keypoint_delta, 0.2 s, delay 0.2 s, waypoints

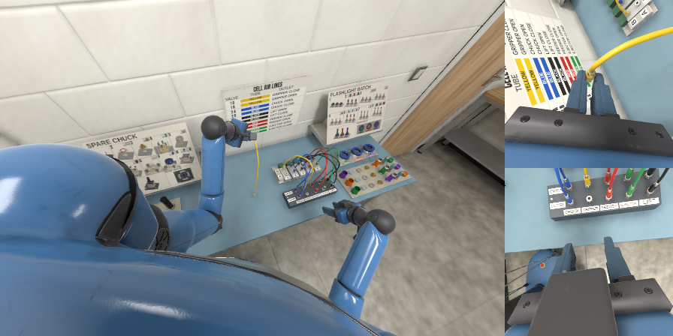R 340 699 278, -22 82 53, 92 0 38, 45. L -16 500 516, 45 69 57, -36 72 -59, 12. Base. Head 22 55. Camera 1733, 0 82 57, 100 0 0

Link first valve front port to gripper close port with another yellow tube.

R500500500 L532481484520487502506505490 B500500500 E500500
